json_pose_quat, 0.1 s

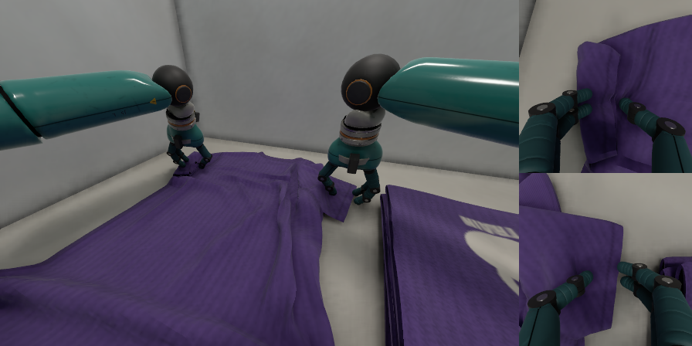R 551 -124 20, 23 -14 -96, -26 -96 8, 34, tips 0 -25 146, 12 23 146, -12 28 148. L 625 297 23, 36 21 -91, 6 -98 -21, 36, tips 0 27 145, 12 -26 147, -12 -26 147. Base. Head 10 30. Camera 197 16 260, 85 15 -50, 17 -99 0
{"right": {"position": [0.551, -0.124, 0.020], "rotation": [0.056, 0.983, -0.126, 0.125], "gripper": 0.034, "thumb": [0.000, -0.025, 0.146], "index": [0.012, 0.023, 0.146], "middle": [-0.012, 0.028, 0.148]}, "left": {"position": [0.625, 0.297, 0.023], "rotation": [0.108, -0.977, -0.008, -0.184], "gripper": 0.036, "thumb": [0.000, 0.027, 0.145], "index": [0.012, -0.026, 0.147], "middle": [-0.012, -0.026, 0.147]}, "base": [0.000, 0.000, 0.000], "head": [0.173, 0.525]}

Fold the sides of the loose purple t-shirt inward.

{"right": {"position": [0.551, -0.125, 0.017], "rotation": [0.057, 0.983, -0.126, 0.125], "gripper": 0.027, "thumb": [0.000, -0.019, 0.144], "index": [0.012, 0.019, 0.145], "middle": [-0.012, 0.021, 0.145]}, "left": {"thumb": [0.000, 0.027, 0.146]}, "head": [0.173, 0.524]}
